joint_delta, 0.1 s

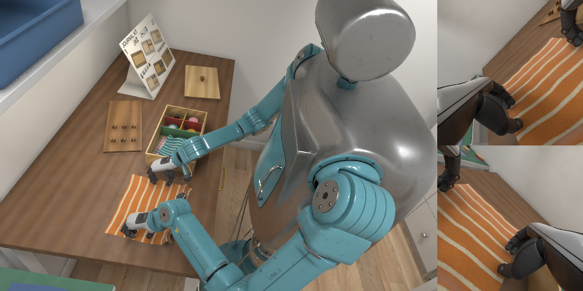R joints 19 15 -47 93 -7 -69 53, 447 -94 15, 0 0 -100, 100 -4 0, 32, tips 15 24 125, 21 70 125, 4 70 125. L joints 20 20 -47 94 -2 -65 50, 454 117 15, 0 0 -100, -100 2 0, 32, tips 15 -23 124, 21 -70 125, 4 -70 125. Torso joints 403. Base. Camera 275 517 853, -1 -72 -70, -98 -12 14

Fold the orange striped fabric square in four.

R500498499489499508501501t500500500i500500500m500500500 L500497499486499510500501t500500500i500500500m500500500 B500500500
